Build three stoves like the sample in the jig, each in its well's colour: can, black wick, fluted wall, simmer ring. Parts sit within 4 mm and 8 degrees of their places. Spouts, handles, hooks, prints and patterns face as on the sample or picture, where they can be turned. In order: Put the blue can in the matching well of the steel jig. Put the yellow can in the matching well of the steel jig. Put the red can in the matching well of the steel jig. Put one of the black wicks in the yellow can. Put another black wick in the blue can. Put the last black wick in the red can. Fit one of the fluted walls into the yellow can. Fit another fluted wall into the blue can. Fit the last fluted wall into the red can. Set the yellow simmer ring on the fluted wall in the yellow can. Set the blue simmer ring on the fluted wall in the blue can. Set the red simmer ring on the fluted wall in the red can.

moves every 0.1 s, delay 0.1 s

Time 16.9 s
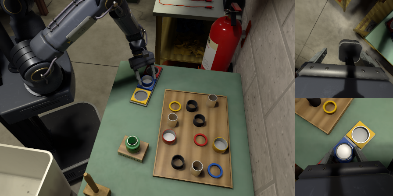C554 R493712429524586456412500452066e462594419 L437662510500600500543500410110e371562510

R500484499
R506476492
R517473479
R528476466
R534484459
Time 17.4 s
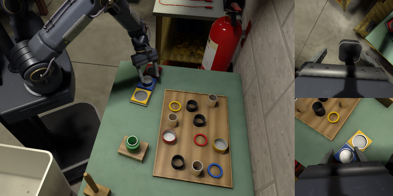C554 R498702424524586456412500452066e460588413 L437662510500600500543500410110e371562510

R537490456500499500500
R537493456500498500500
R538495456
R538496456500498499500
R538498455500498499500
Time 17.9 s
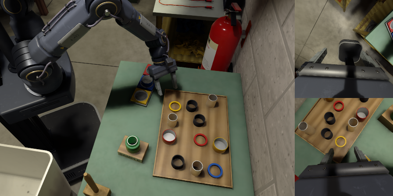C554 R517698401524587456413500450066e462587398 L437662510500600500543500410110e371562510

R537498456500497500500
R537499456500497500500
R537500457
R538501456500498499500
R537501457500497499500
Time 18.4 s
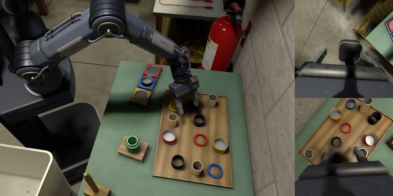C554 R540698375526587458416500446066e468595383 L437662510500600500543500410110e371562510

R536501458
R536502458500498499500
R537505458500498500500
R534508460500498500500
R528509467500498499500
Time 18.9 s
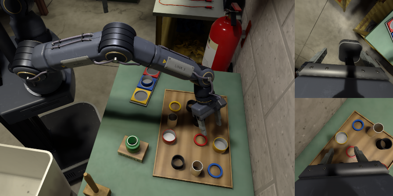C554 R557700355527587459417499444066e472607374 L437662510500600500543500410110e371562510

R519510477500498499500
R511508488
R505506495
R501503499
R499501501
